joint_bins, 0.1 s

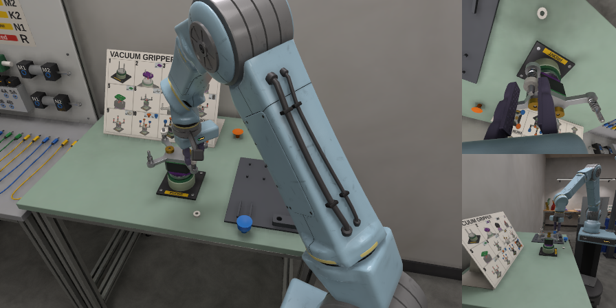R joints 11 33 -21 103 1 53 -24, 513 -224 154, 0 -1 -100, 49 87 -1, 26. Torso joints 561. Base. Camera 149 261 651, 35 -70 -62, -89 -46 2

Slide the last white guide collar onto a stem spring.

127 126 127 128 126 130 128 92 128 128 128 128
